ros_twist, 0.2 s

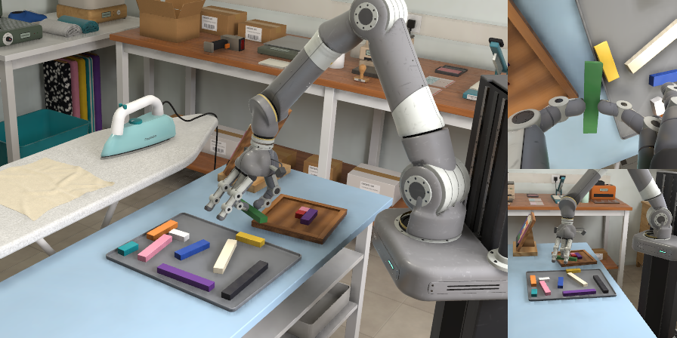R 414 -339 851, 13 6 -99, 88 45 14, 17, tips 0 -22 158, 30 111 167, 0 18 160, -30 111 168. Base. Camera 654 1381 1698, -13 -91 -39, -99 12 5

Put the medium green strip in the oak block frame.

twist: {linear: {x: -0.263, y: -0.046, z: 0.000}, angular: {x: 0.02, y: -0.03, z: -1.40}}
gripper: {position: 0.002}
thumb: {thumb_x: 0.000, thumb_y: 0.000, thumb_z: 0.000}
index: {index_x: 0.000, index_y: 0.000, index_z: 0.000}
middle: {middle_x: 0.000, middle_y: 0.000, middle_z: 0.000}
ring: {ring_x: 0.000, ring_y: 0.000, ring_z: 0.000}
cmd_vel: {linear: {x: 0.000, y: 0.000}, angular: {z: 0.00}}
